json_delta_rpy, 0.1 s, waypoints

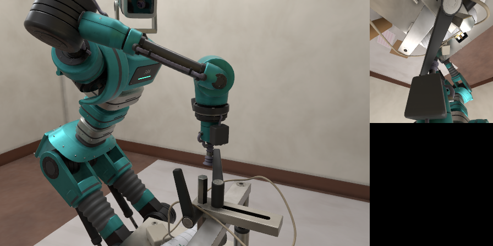R 442 -260 861, 0 0 -100, -57 -82 0, 40. Camera 666 -843 1134, -42 86 -29, 90 44 1

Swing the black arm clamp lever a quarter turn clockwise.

{"arm": {"position": {"x": 39.0, "y": 12.8, "z": 0.0}, "rotation": {"roll": 0.3, "pitch": -0.1, "yaw": 0.1}}}
